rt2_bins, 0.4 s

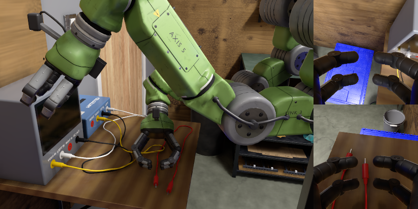R 404 163 899, -13 75 -64, 99 16 0, 19, tips 18 -18 131, 18 18 131, -18 18 130, -18 -18 130. L 576 339 1132, 60 8 -80, 14 -99 1, 19, tips 18 18 131, 18 -18 131, -18 -18 131, -18 18 130. Base. Camera 288 749 1324, 18 -91 -38, -98 -20 1

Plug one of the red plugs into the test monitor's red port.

0 128 127 125 128 128 128 216 128 128 128 128 128 128 128 128 128 128 128 128 128 128 128 128 128 128 215 128 128 128 128 128 128 128 128 128 128 128 128 128 128 128
